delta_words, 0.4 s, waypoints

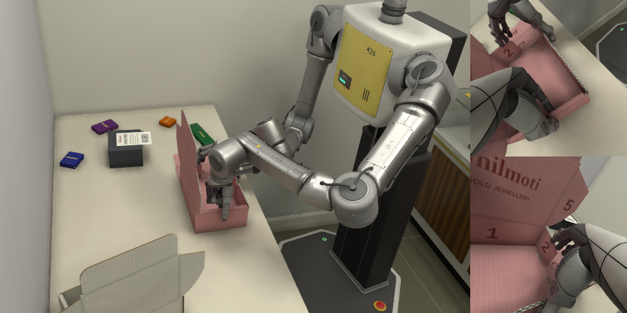R 6 978 1271, -24 97 -5, -90 -20 39, 104, tips 8 -18 128, 27 124 129, 6 120 132, -12 114 131. L 31 982 1082, 8 94 -32, 27 -33 -90, 4, tips 16 -34 133, 18 -61 131, 7 -47 73, -11 -45 65. Base. Camera 1037, 4 58 81, 100 -7 0

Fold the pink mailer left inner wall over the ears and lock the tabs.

R down 4 near 1 tipright 1t500501500i499493503m500498500r500500500 L right 1 down 16 near 6 cw 2 tipright 1 close 4t502477493i502511497m500499499r500500499 B500500500
